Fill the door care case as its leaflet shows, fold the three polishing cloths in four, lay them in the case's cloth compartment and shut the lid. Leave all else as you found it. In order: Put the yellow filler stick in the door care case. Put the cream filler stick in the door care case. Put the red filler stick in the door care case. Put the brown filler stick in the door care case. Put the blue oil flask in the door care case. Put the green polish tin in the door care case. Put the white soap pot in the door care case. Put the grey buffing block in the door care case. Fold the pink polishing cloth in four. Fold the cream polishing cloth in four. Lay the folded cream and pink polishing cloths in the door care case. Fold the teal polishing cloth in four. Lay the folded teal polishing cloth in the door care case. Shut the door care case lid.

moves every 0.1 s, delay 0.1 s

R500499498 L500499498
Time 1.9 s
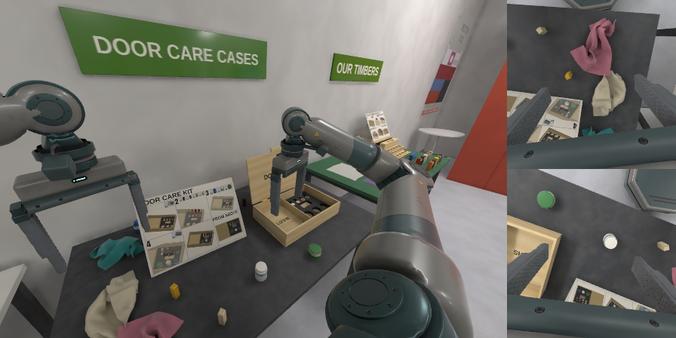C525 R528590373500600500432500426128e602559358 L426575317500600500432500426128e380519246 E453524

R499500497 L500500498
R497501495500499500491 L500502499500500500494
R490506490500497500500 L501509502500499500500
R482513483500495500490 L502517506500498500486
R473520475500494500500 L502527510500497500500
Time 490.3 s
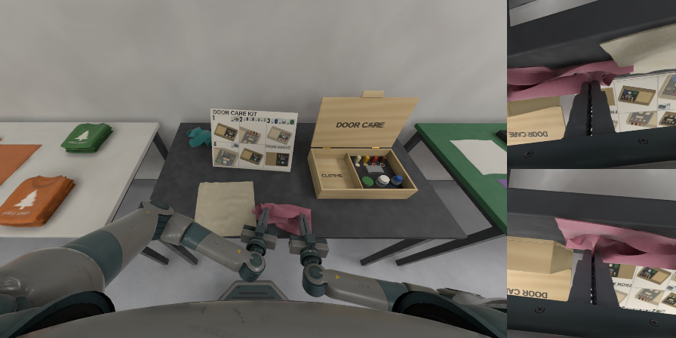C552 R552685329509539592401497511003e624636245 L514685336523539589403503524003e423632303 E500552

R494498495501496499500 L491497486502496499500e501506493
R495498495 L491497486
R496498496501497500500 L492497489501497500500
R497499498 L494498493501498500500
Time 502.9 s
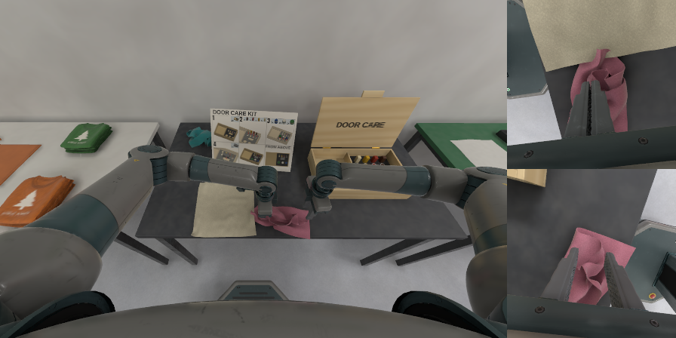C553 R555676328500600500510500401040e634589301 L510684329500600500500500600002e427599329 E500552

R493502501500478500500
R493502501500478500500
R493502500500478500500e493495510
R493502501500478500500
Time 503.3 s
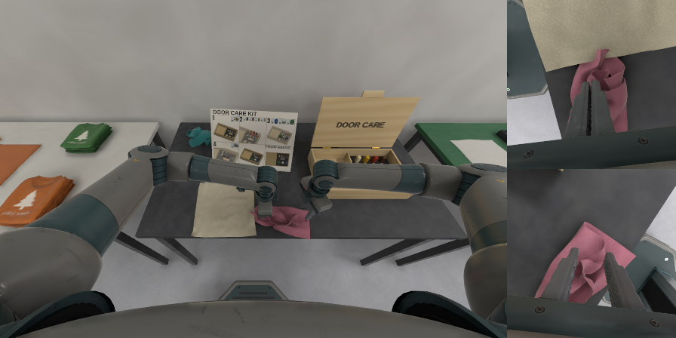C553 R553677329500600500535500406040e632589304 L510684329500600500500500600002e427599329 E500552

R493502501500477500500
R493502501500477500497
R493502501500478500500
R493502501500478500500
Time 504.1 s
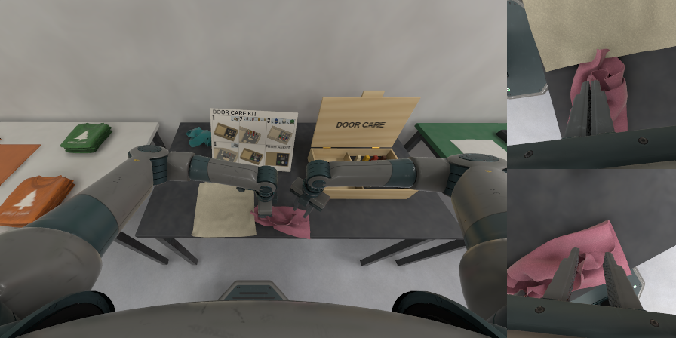C553 R549679330500600499578500437037e628586309 L510684329500600500500500600002e427599329 E500552

R493503501500478500500
R494504500500479499500
R495507500500482500500
R496511500500485500500
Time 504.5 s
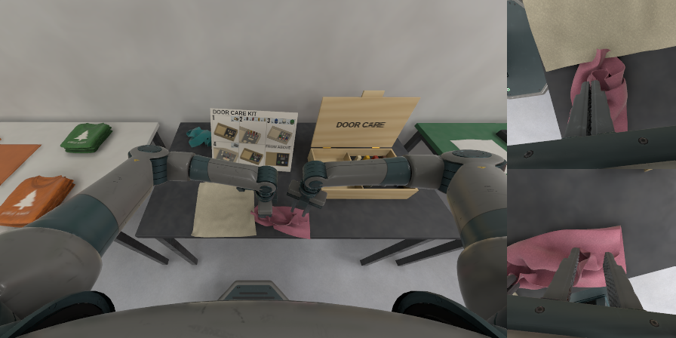C553 R547680331500600500591500459037e625586311 L510684329500600500500500600002e427599329 E500552

R497515500500489500500
R497518499500491500500
R498518499500493500500
R498516499501495500500
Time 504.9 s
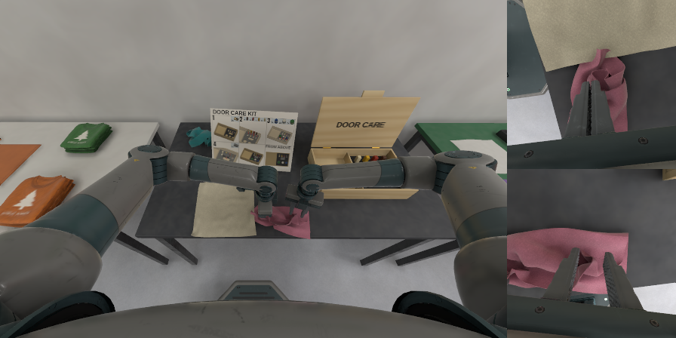C553 R546686331500600499596500471037e623587312 L510684329500600500500500600002e427599329 E500552

R499511499501497500500
R499507499501498500500
hold
R499501499500499500500
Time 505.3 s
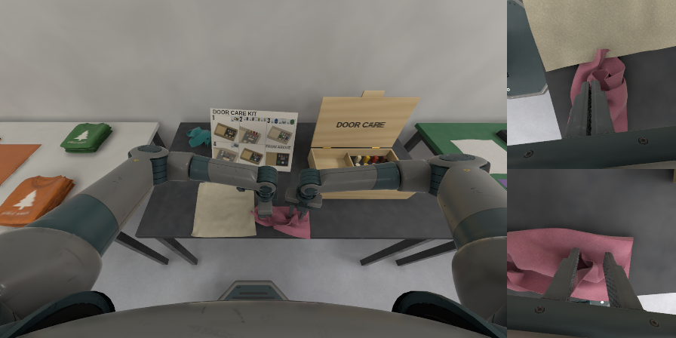C553 R546690331500600500597500475037e622590312 L510684329500600500500500600002e427599329 E500552

hold
R499499499
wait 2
R499499497500500500493
R498499496500500500484
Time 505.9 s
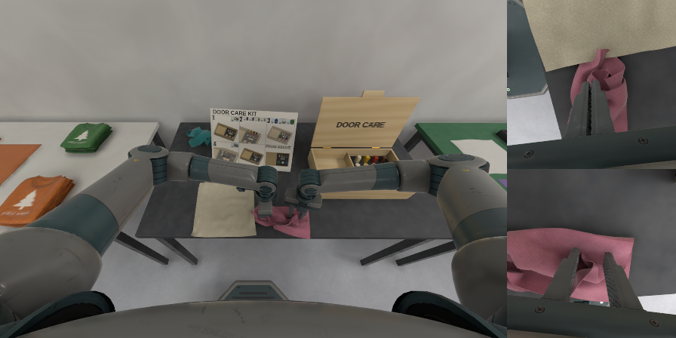C553 R546690331500600500597500476037e622590312 L510684329500600500500500600002e427599329 E500552

hold
R499499497
hold
R500499499500500500490
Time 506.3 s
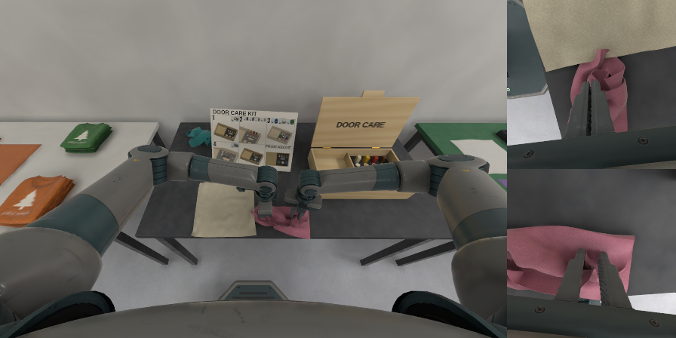C553 R546690330500600500597500476021e622590312 L510684329500600500500500600002e427599329 E500552

R500499499500500500490
hold
hold
R499499499500500500494
R499499499500500500494
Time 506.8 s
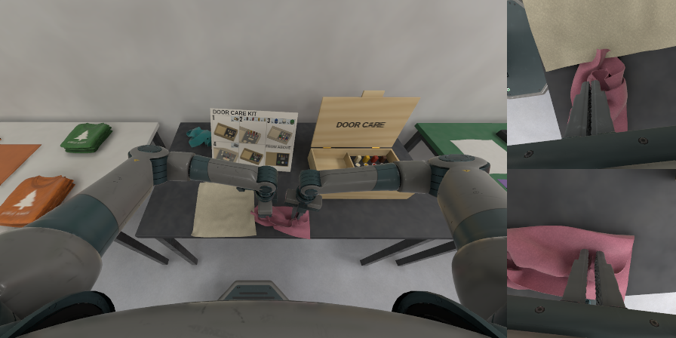C553 R546690330500600500597500476011e622590312 L510684329500600500500500600002e427599329 E500552

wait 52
R500498499
hold
hold
hold
R499498500501502499500
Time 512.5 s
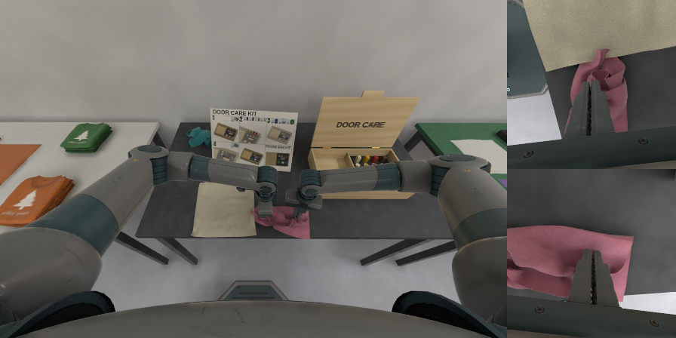C553 R546690330500600500597500476003e622590312 L510684329500600500500500600002e427599329 E500552

R499497500501503499500 L499498500
R500495500500508500500 L498495502
R502493500500512500500 L497492504500501500500
R504490501500517500500 L496490505
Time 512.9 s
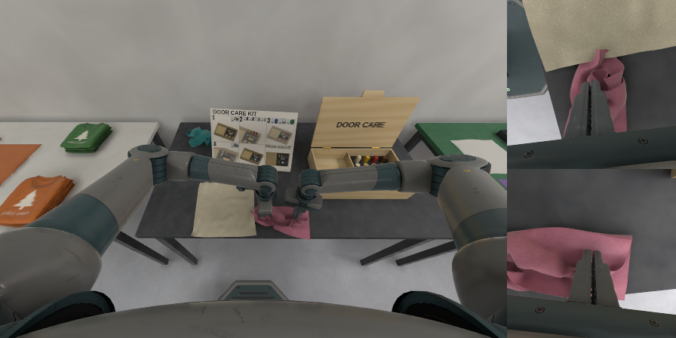C553 R546689330500600500596500471003e623590312 L510683329500600500500500600002e427599329 E500552

R504489502500519500500e505496498 L496489506500502500500
R504487503500521500500 L496488507e498488505
R504487503501522500500 L496488508500502500500
R504486503501522499500 L496487509500502500500
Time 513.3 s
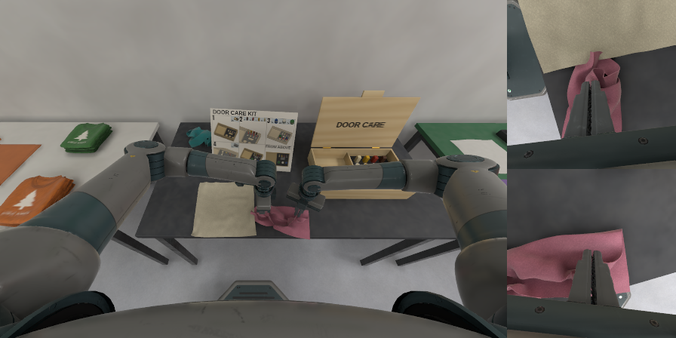C553 R548685331500600500587500450003e625589310 L509680332500600500502500600002e425596330 E500552

R505486504500522499500 L496487510
R504485506500522500500 L496486511501502500500
R505485507500522500500 L496486511
R504484508500522500500 L497486512500502500500
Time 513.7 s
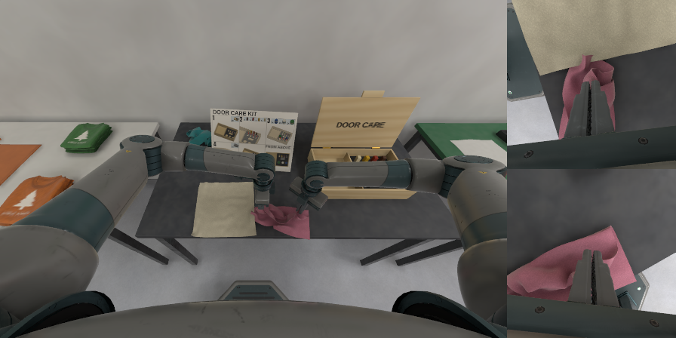C553 R550681333500600500570500429003e627588309 L508676336500600500504500600002e424592332 E500552

R504484509500522500500 L497486512500502500500
R504483509500522500500 L496486512
R505484508500522500500 L496486512500502500500
R505484508500522500500 L496485513
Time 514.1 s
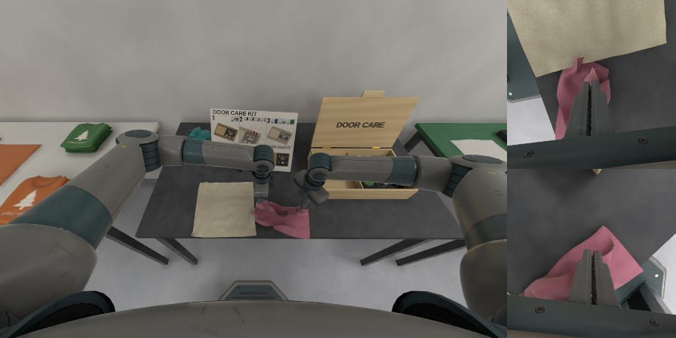C553 R551676336500600500550500413003e628587308 L507671340500600500506500600002e423589333 E500552

R505484508500522500500 L497486512500502500500
R504485508500520499500 L497487511
R503487507500518499500 L497489510
R502490505500513500500 L497491507
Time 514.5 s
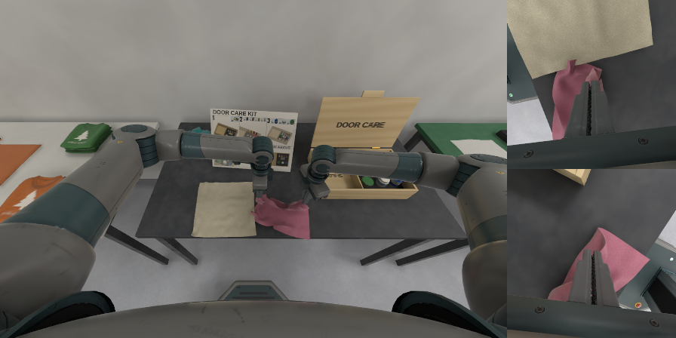C553 R553671339500600500526500404003e630585307 L506667344500600500508500600002e423586334 E500552

R501493502501508500500 L498494504500501500500
R500496501501504500500
hold
L499499499
